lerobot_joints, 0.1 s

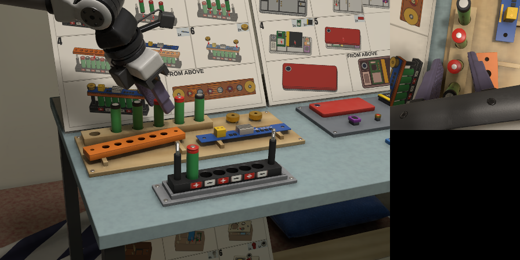R joints -78 97 92 122 110 67 -58, 746 137 68, 50 7 -86, 14 -99 0, 37. Torso joints 616. Base. Camera 297 -695 438, 49 77 -41, 85 -53 1
{"j1.pos": -78.0, "j2.pos": 96.8, "j3.pos": 91.6, "j4.pos": 121.6, "j5.pos": 110.3, "j6.pos": 67.1, "j7.pos": -57.5, "grip.pos": 34, "t1.pos": 616.0, "forward.pos": 0.0, "left.pos": 0.0, "turn_left.pos": 0.0}

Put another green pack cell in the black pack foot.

{"j1.pos": -77.9, "j2.pos": 96.4, "j3.pos": 92.2, "j4.pos": 121.6, "j5.pos": 111.1, "j6.pos": 66.8, "j7.pos": -57.8, "grip.pos": 34, "t1.pos": 616.1, "forward.pos": 0.0, "left.pos": -0.2, "turn_left.pos": 0.0}
